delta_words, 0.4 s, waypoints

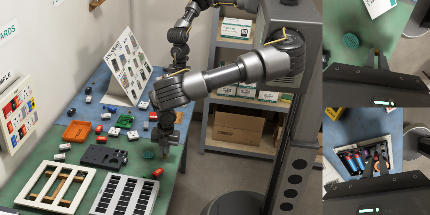R 104 978 1623, 0 100 0, 97 0 -22, 17. L 30 1009 1133, 0 100 0, 98 0 -22, 12. Base. Camera 1045, 1 56 83, 100 -2 0

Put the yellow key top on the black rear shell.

R right 20 up 100 near 10 tipaway 0 L right 20 up 50 away 50 ccw 7 close 12 B500500500
